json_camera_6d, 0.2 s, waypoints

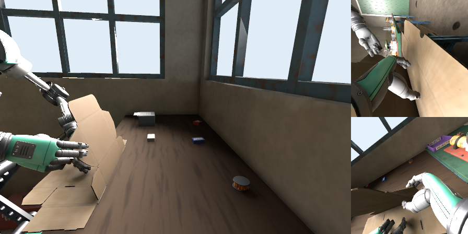R -280 84 481, 27 19 94, 94 17 -30, 39, tips 15 19 125, 24 74 125, 6 72 125, -10 40 66, -22 39 60. L -320 174 661, 74 66 14, -1 -20 98, 85, tips 15 4 124, 23 -96 125, 6 -97 125, -10 -40 66, -22 -39 60. Base. Camera 360, 2 -97 -25
{"right": {"position": [-0.280, 0.084, 0.481], "rotation": [0.216, -0.968, 0.132, 0.938, 0.168, -0.305], "gripper": 0.039, "thumb": [0.015, 0.019, 0.125], "index": [0.024, 0.074, 0.125], "middle": [0.006, 0.072, 0.125], "ring": [-0.010, 0.040, 0.066], "little": [-0.022, 0.039, 0.060]}, "left": {"position": [-0.320, 0.174, 0.661], "rotation": [-0.672, 0.728, 0.137, -0.012, -0.196, 0.981], "gripper": 0.085, "thumb": [0.015, 0.004, 0.124], "index": [0.023, -0.096, 0.125], "middle": [0.006, -0.097, 0.125], "ring": [-0.010, -0.040, 0.066], "little": [-0.022, -0.039, 0.060]}, "base": [0.000, 0.000, 0.000]}

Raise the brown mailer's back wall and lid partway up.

{"right": {"position": [-0.231, 0.081, 0.483], "rotation": [0.258, -0.961, 0.104, 0.932, 0.219, -0.288], "gripper": 0.038, "thumb": [0.015, 0.019, 0.125], "index": [0.024, 0.074, 0.125], "middle": [0.006, 0.073, 0.126], "ring": [-0.010, 0.040, 0.065], "little": [-0.021, 0.039, 0.060]}, "left": {"position": [-0.322, 0.185, 0.665], "rotation": [-0.685, 0.713, 0.151, -0.013, -0.219, 0.976], "gripper": 0.084, "thumb": [0.022, 0.001, 0.125], "index": [0.031, -0.098, 0.126], "middle": [0.006, -0.097, 0.125], "ring": [-0.010, -0.040, 0.066], "little": [-0.021, -0.039, 0.060]}, "base": [0.000, 0.000, 0.000]}
